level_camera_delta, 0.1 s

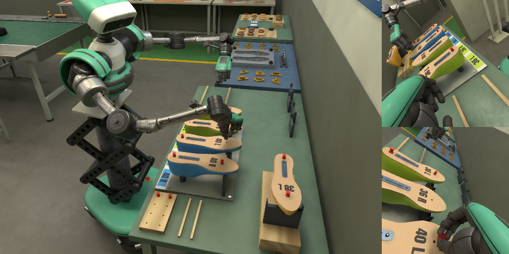R 120 638 880, 4 100 7, 54 -8 84, 3, tips 15 39 124, 24 57 125, 6 56 125, -10 42 56, -22 41 51. L 129 633 1325, -1 100 1, 24 0 97, 13, tips 17 -27 107, 17 -66 108, 6 -43 74, -10 -40 66, -22 -39 59. Base. Camera 802, -2 56 83, 100 3 0

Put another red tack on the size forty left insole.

R500510500500500500497t501510497i499493498m500496498r500500500l500500500 L500500500500500500499t500500500i500500500m500500500r500500500l501499500 B500500500
